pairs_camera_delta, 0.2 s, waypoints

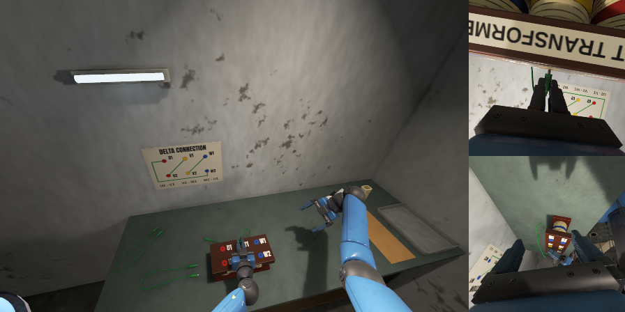R 352 297 789, -57 62 53, 34 77 -53, 94. L 28 416 794, -9 -24 97, -100 5 -8, 12. Base. Camera 960, 0 -83 -56

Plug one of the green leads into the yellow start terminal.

R: position x=+0 y=+0 z=+0 | L: position x=+0 y=+9 z=+5 rotation rx=-0.5 ry=+0.0 rz=+0.0 grip=-12 | base forward=+0 left=+0 turn_left=+0.0
